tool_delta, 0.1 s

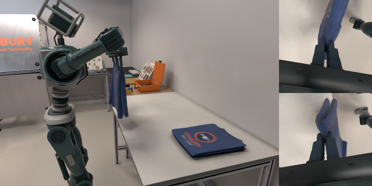R -120 162 1092, 11 99 3, -95 11 -28, 7. L -173 161 1290, 11 99 3, -95 11 -29, 7. Base. Camera 581, 0 28 96, 100 1 0

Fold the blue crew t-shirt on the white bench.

R501500500500500500498 L500500500500500500499 B483532499
